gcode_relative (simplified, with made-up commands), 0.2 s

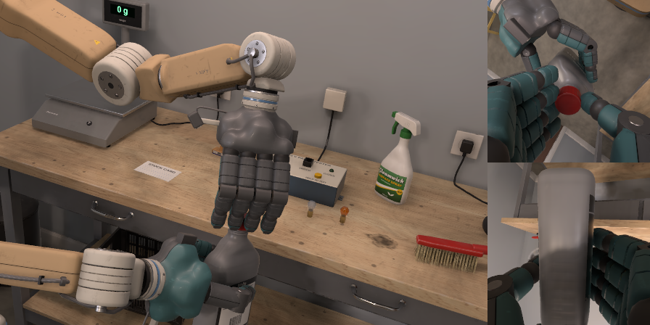R 703 78 179, 39 79 -47, -92 37 -14, 51, tips 0 -39 180, 43 37 183, 14 37 183, -14 37 183, -43 37 183. L 700 116 308, 6 -32 -95, -50 81 -31, 28, tips 0 29 180, 43 -24 183, 14 -24 183, -14 -25 183, -43 -24 183. Camera 949 -629 795, -29 85 -45, 92 37 10

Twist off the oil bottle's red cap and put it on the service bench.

T1 G91 G1 X0.0 Y0.0 Z0.0 A0.0 B0.0 C0.0 S35.7
T2 G91 G1 X-0.6 Y2.4 Z6.8 A-0.1 B5.5 C18.3 S13.4
